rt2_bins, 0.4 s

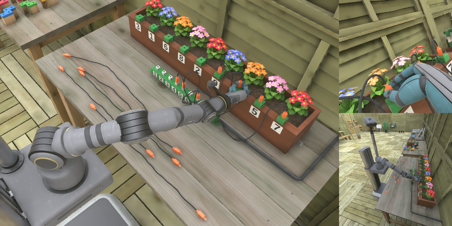R 745 -154 171, 80 53 -28, 57 -81 10, 6, tips 17 29 104, 18 48 106, 5 47 106. Base. Camera 12 -572 1035, 40 45 -79, 75 -66 0

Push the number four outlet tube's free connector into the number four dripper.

0 128 128 128 128 128 128 135 125 92 139 130 160 136 128 153 133 128 128 128
